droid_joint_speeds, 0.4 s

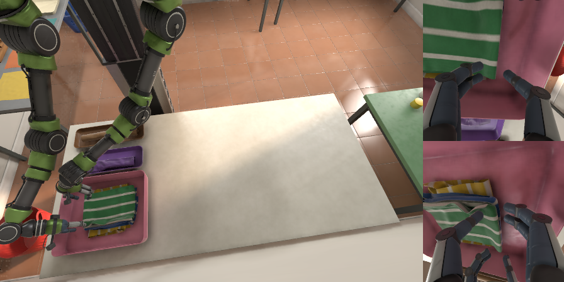R joints 23 38 45 49 -105 71, 626 -337 74, -3 23 -97, 0 -97 -23, 35, tips 0 -27 145, 12 26 147, -12 26 146. L joints -52 36 51 24 -48 130, 493 -331 76, 18 -7 -98, 3 -100 7, 35, tips 0 26 146, 12 -26 147, -12 -26 146. Torso joints 682. Base. Camera 791 267 1057, -44 7 -90, 18 98 -1

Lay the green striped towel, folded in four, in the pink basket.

[0.01, -0.28, 0.71, 0.06, -0.09, 0.14, 0.72, 0.000, 0.000, 0.000, 0.000, 0.000, 0.000, 0.000, 0.000, 0.000, 0.04, -0.17, 0.48, 0.01, -0.25, 0.02, 0.71, 0.000, 0.002, 0.000, 0.000, 0.000, 0.000, 0.000, 0.000, 0.000, 0.000, 0.000, 0.000, 0.000]
